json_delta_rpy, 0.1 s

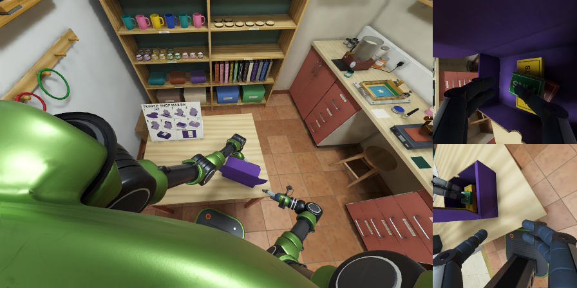R 382 -203 895, 27 52 -81, 4 -85 -53, 58, tips 0 -38 145, 12 37 147, -12 37 146. L 485 -19 876, -32 -64 -70, 6 72 -69, 31, tips 0 24 145, 12 -24 147, -12 -24 147. Base. Camera 91 24 1812, 47 19 -86, 38 -93 0

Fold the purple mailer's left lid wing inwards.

{"right": {"position": {"x": -4.5, "y": 1.7, "z": 0.0}, "rotation": {"roll": 3.9, "pitch": 9.0, "yaw": -3.7}}, "left": {"grip": 0.51}}
